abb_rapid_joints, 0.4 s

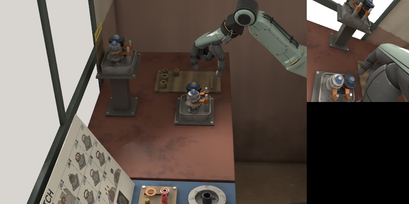R joints -24 -2 137 -19 -102 23, 470 117 198, 0 1 -100, 99 -16 0, 46, tips 20 12 147, 20 101 149, 8 52 89, -13 48 80. Torso joints 757. Base. Camera -75 1550 1079, 39 -74 -55, -90 -44 -5
MoveAbsJ [-23.6,-2.3,137.3,-19.4,-101.9,23.5], vmax, fine, tool0;
g_MoveTo 45.6;
Set_thumb [19.6,11.8,147.3];
Set_index [19.5,100.9,148.5];
Set_middle [8.1,52.2,89.1];
Set_ring [-13.4,48.4,79.9];
Set_torso [757.3];
Set_base [0.0,0.0,0.0];

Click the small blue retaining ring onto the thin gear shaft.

Stop;
